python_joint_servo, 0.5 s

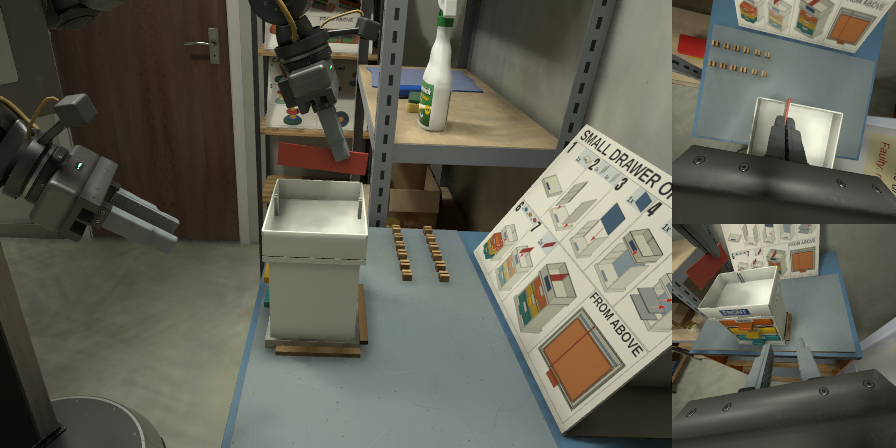R joints 105 23 -119 124 -25 -44 -50, 545 -20 1064, 62 53 -59, 65 -76 0, 30. L joints 118 17 -120 88 -71 5 4, 645 211 1114, 34 16 -93, 43 -90 0, 2. Torso joints 791. Base. Camera 925 -363 1332, -39 80 -46, 89 46 4
right.servo_j([1.826, 0.409, -2.080, 2.166, -0.439, -0.759, -0.868])
right.gripper.move(0.030)
left.servo_j([2.053, 0.296, -2.092, 1.537, -1.243, 0.092, 0.067])
left.gripper.move(0.002)
torso.move(0.791)
base.move(0.000, 0.000, 0.000)

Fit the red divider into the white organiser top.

right.servo_j([1.824, 0.411, -2.080, 2.167, -0.436, -0.760, -0.872])
left.servo_j([2.020, 0.268, -2.087, 1.525, -1.243, 0.076, 0.112])
left.gripper.move(0.000)
